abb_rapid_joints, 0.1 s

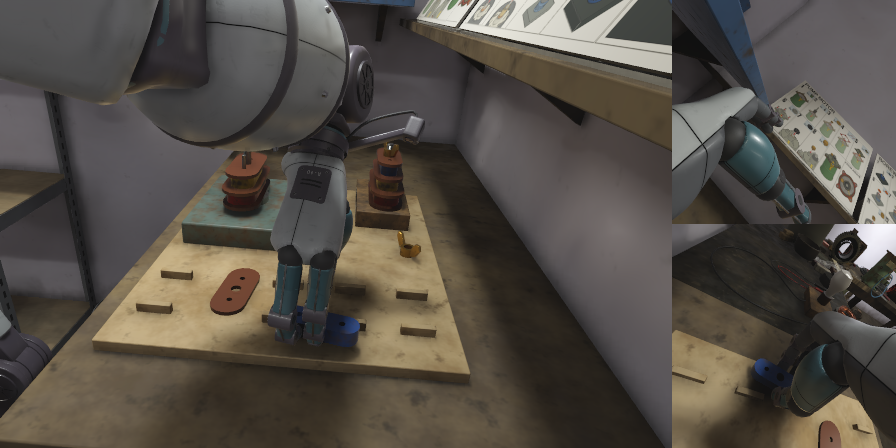R joints 81 27 -95 92 61 -112 167, 629 -130 48, 1 0 -100, -16 -99 -1, 22, tips 22 38 153, 30 80 154, 5 80 154. L joints -18 39 16 125 64 11 54, 534 388 322, 73 -68 8, -62 -71 -35, 119, tips 21 13 152, 30 -130 154, 6 -130 154. Torso joints 542. Camera 651 -528 350, -1 90 -43, 100 5 7
T_ROB_R: MoveAbsJ [81.3,26.9,-95.2,91.9,61.5,-112.0,167.4], vmax, fine, tool0;
T_ROB_R: g_MoveTo 21.8;
T_ROB_R: Set_thumb [21.5,38.0,152.8];
T_ROB_R: Set_index [30.0,80.2,154.4];
T_ROB_R: Set_middle [5.5,80.0,154.2];
T_ROB_L: MoveAbsJ [-18.0,39.3,16.2,125.4,63.7,10.6,53.9], vmax, fine, tool0;
T_ROB_L: g_MoveTo 119.0;
T_ROB_L: Set_thumb [21.4,13.5,151.9];
T_ROB_L: Set_index [29.9,-129.6,153.6];
T_ROB_L: Set_middle [5.8,-130.1,154.5];
Set_torso [541.6];

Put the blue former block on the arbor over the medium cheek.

T_ROB_R: MoveAbsJ [82.3,27.1,-95.0,92.8,62.5,-112.8,167.6], vmax, fine, tool0;
T_ROB_R: g_MoveTo 6.8;
T_ROB_R: Set_thumb [25.7,72.6,139.2];
T_ROB_R: Set_index [28.9,56.8,145.9];
T_ROB_R: Set_middle [6.6,67.4,149.7];
